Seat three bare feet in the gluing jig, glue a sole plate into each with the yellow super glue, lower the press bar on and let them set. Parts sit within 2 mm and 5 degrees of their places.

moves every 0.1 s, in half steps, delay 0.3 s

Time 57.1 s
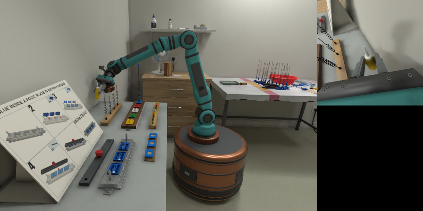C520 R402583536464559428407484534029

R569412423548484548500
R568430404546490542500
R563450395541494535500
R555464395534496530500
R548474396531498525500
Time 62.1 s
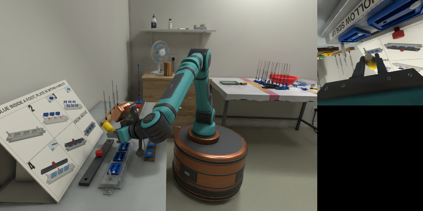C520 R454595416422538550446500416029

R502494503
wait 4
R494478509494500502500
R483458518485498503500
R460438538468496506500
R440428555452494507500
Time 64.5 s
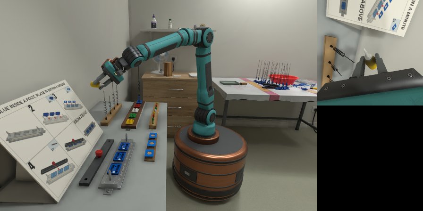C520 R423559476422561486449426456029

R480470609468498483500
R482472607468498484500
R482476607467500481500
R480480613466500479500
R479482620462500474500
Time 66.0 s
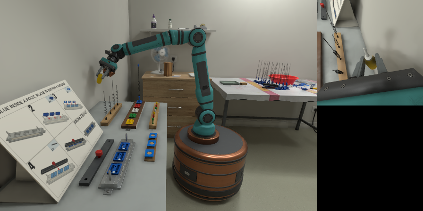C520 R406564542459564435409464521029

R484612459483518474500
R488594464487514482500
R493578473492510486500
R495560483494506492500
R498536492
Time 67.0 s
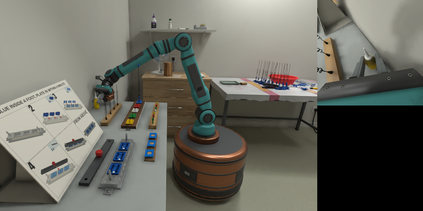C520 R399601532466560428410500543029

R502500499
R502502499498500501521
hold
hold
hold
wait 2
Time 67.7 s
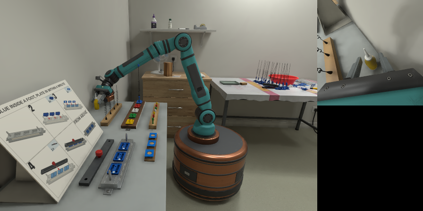C520 R399602532466560427410500543050

R509482514
R515466528501500502500
R528442540504500505500
R537426540509498509500
R545408530516496515500
R550400521523494520509
R554394508529492524500
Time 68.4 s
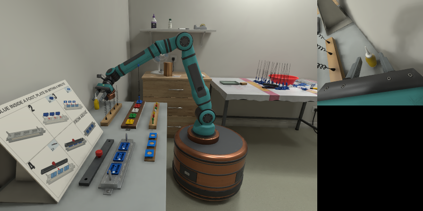C520 R401598535465560428410499543050

R558396498532490527500
R561404485532490528500
R563414474533488528500
R567426462534486528500
R571434450536484530500
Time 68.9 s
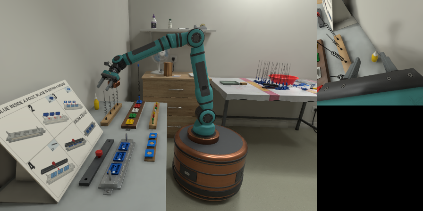C520 R411578539459566436409480537059

R575448439534484529500
R575460430532484529500
R573474424532484526500
R573486418531482525500
R572494414529482523500
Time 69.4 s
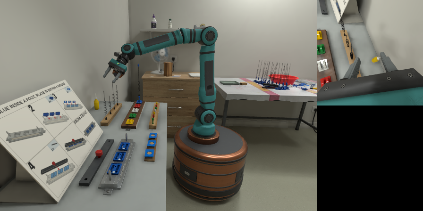C520 R425563531451571449413454519059

R570502411530482522500
R573510403530482522500
R575516393533482524500
R579520390533480524500
R579524387532480522500
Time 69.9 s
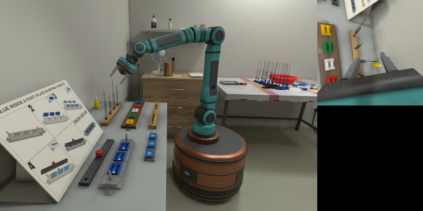C520 R440560514444572459422437496059

R577528386533480522500
R575534385535480521500
R575536383536480521500
R574536381536480521500
R573538377537478521500
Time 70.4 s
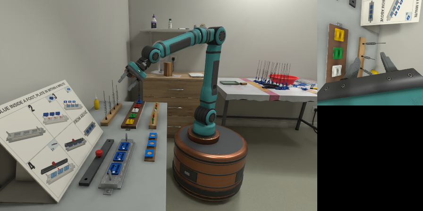C520 R455565490437571468436429470059

R573542375538478520500
R572544374541478519500
R573544374542478520500
R570546372545478520500
R568546373546476520500
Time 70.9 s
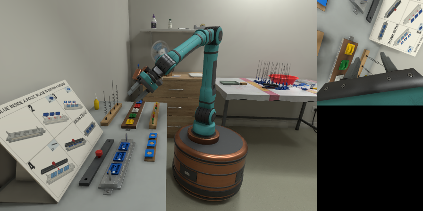C520 R471574465430568478453433442059

R565548371548476517500
R561548372550476517500
R558548374552476517500
R554550374554476517500
R547552380554476515500
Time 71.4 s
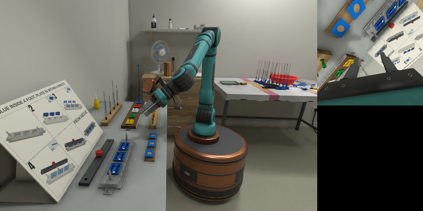C520 R485584437424564488473452417059

R537552389551478512500
R522550413541482509500
R509542439529488508500
R502526466516492505500
hold
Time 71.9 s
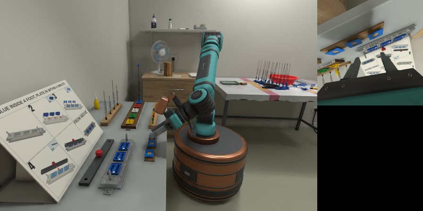C520 R495595411418557498492487401059

hold
hold
R492512502502500500500
R482524502506502500500
R476534502
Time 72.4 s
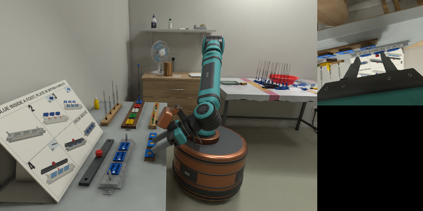C520 R496601403416554501499500400059

R476532502
R484520502502500502500
R492510502
hold
hold
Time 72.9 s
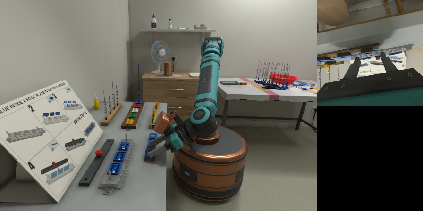C520 R493606403416554503498503400059

hold
R502496502500500500496
hold
R502496502500500500496
hold
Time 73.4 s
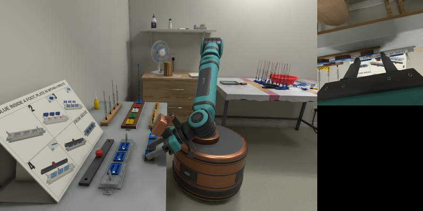C520 R491608403416554504498503400059

R502496502500500500496
hold
R500498502498500500496
hold
R502498502500500500496
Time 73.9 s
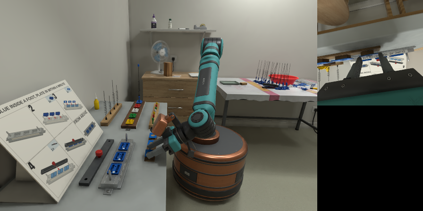C520 R492608403416554504498504400048

hold
hold
R502498500500500500505
hold
hold
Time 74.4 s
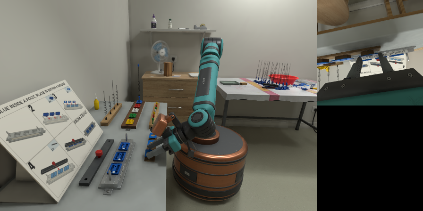C520 R492608403416554504498504400047

R500474500
R496456496
R482448482500502498500
R465458469502504498500
R447472455502506500500
R434478450502508502500
R426478441500506504500
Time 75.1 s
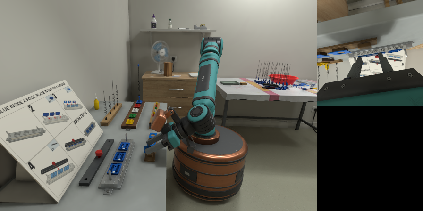C520 R491603402416554504498504400047

R418484430498502506500
R417498421
R420512419496498504500
R435524432
R457530451
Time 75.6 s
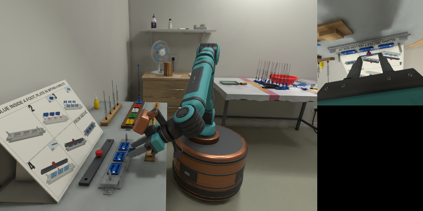C520 R475598389416554508493505400047

R476524473
hold
R498502498
hold
hold
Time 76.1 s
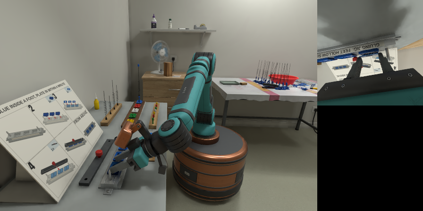C520 R464604377415553507494503400047

R502498502
hold
R502498502
hold
R502498502
hold
hold
hold
R502496502
hold
R500498502
hold
hold
R500498504
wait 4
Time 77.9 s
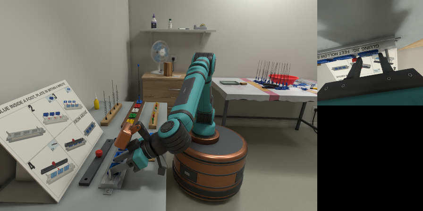C520 R464604377415552506494503400047

hold
hold
hold
R500498504
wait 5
R500498502500500500510
R500498502500500500507
hold
hold
R502498502
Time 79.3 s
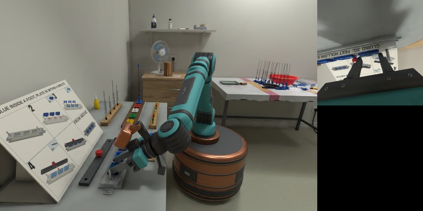C520 R463604377415552506494503400047

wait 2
R502498500498500500500
R502498496494500500496
hold
R502500496
hold
R502500496
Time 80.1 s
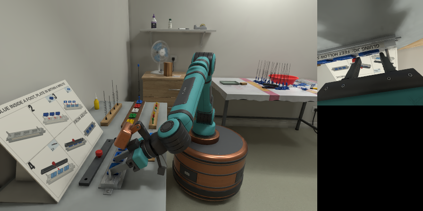C520 R463604377415552505494501400051

hold
hold
R502498504
R502498508
R502494508
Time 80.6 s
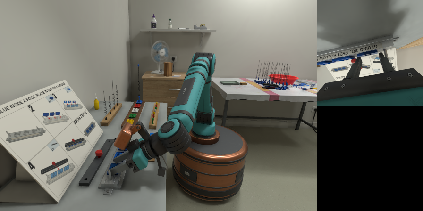C520 R463604376415552505494500400050

R500492506
R500492506
R502492506500500500496
hold
R502496504500500500496
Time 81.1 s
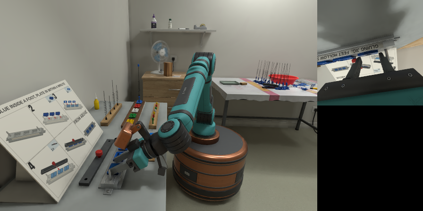C520 R464604376415552505494500400050

R502502504498500500496
R502506504
R502506502500500500496
R502502500
R500498500500500500496
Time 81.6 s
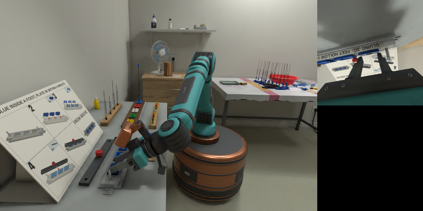C520 R464604377415552505494500400042

R500494500
R500494500500500500496
R502494500500500500520
hold
hold
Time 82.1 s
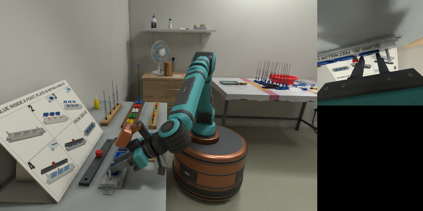C520 R464604377415552505494500400034

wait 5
R500494500
hold
hold
R502496502
hold
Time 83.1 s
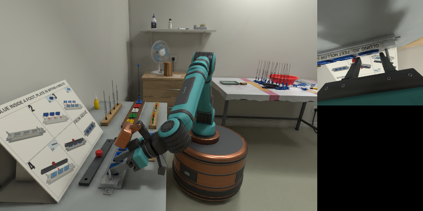C520 R464604377415552505494500400054

hold
R504478504
R507464510
R518458531500502500500
R531466554
R549480579500504498500
R562494598500506498505
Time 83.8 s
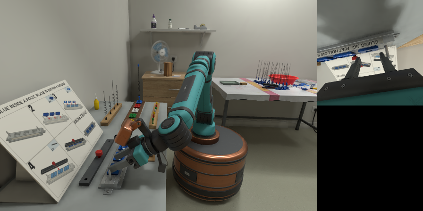C520 R464601377415552505494500400054

R576502613500506498500
R585502620500506498500
R598496620
R607490615
R604490603
